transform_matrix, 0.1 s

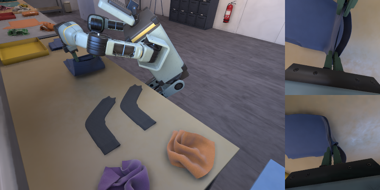R 452 61 139, 24 13 -96, -49 87 0, 8. L 560 124 141, -15 -9 -98, -50 87 -1, 5. Base. Camera 279 1188 626, -12 -78 -61, -99 15 0
right matrix: -0.841 -0.486 0.236 0.452 -0.469 0.874 0.127 0.061 -0.268 -0.004 -0.963 0.139; gripper: 0.008
left matrix: -0.853 -0.501 -0.146 0.560 -0.492 0.866 -0.092 0.124 0.172 -0.006 -0.985 0.141; gripper: 0.005
base: 0.000 0.000 0.000

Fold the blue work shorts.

right matrix: -0.842 -0.486 0.235 0.453 -0.469 0.874 0.128 0.060 -0.267 -0.002 -0.964 0.139; gripper: 0.005
left matrix: -0.853 -0.500 -0.146 0.561 -0.492 0.866 -0.089 0.124 0.171 -0.004 -0.985 0.141; gripper: 0.000
base: 0.014 -0.024 0.000
